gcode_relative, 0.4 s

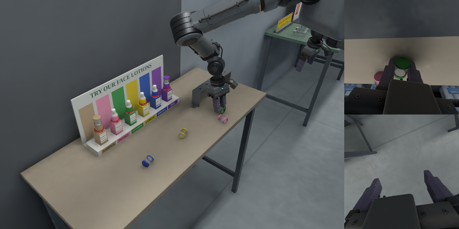R 299 -237 933, 19 -6 -98, 25 -96 11, 94. L 245 298 839, -24 -6 -97, 23 -97 0, 30. Base. Camera -647 919 1611, 73 -31 -60, -39 -92 0

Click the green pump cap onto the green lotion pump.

T2 G91 G1 X1.8 Y1.2 Z11.3 A0.3 B0.0 C0.0 S19.2
